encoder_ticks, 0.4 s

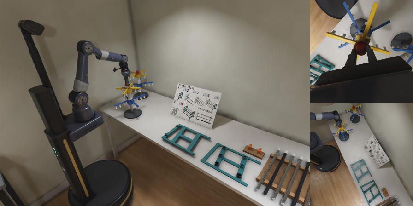R joints 5 30 83 0 67 -157, 513 -37 330, 1 0 -100, 47 88 1, 31. Torso joints 567. Base. Camera -517 -1253 960, 66 58 -48, 62 -78 -10
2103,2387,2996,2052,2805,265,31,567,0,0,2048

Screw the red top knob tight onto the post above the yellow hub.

2103,2401,3002,2052,2784,265,0,567,0,0,2048
